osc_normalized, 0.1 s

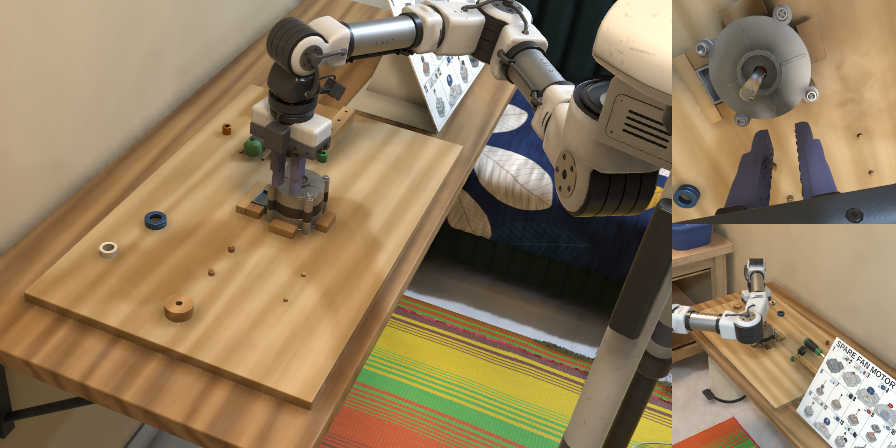R 660 117 115, 0 0 -100, -100 -10 0, 20. Base. Camera -33 1008 898, 44 -66 -60, -79 -61 9

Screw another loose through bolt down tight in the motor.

[-0.033, -0.023, -0.001, -0.001, 0.005, 0.310, 0.64, 0.000, 0.000, 0.000]
